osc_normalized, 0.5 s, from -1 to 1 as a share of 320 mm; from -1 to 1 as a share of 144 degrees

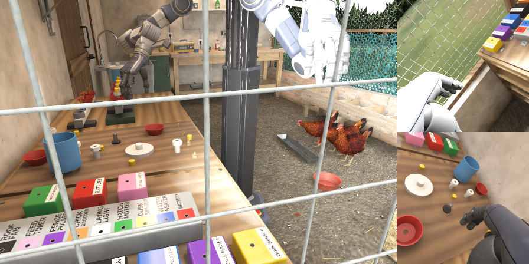R 463 -34 1000, 0 -1 -100, 97 25 0, 81, tips 15 -2 124, 24 95 126, 6 95 125, -10 40 66, -21 39 59. L 322 552 1110, 0 0 -100, -77 -64 0, 96, tips 15 12 123, 21 -106 124, 4 -106 125, -13 -107 122, -28 -104 102. Base. Camera 953 811 1221, -64 -67 -38, -72 69 -2

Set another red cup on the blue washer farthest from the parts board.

[-0.008, 0.251, -0.223, 0.000, -0.001, 0.062, -0.69, 0.000, 0.000, 0.000, 0.000, 0.000, 0.000, 0.000, 0.000, 0.000, 0.000, 0.000, 0.000, 0.000, 0.000, 0.000, 0.000, 0.002, -0.001, 0.000, 0.000, 0.000, -1.00, 0.000, 0.000, 0.000, 0.000, 0.000, 0.000, 0.000, 0.000, 0.000, 0.000, 0.000, 0.000, 0.000, 0.000, 0.000, 0.000, 0.000, 0.000]
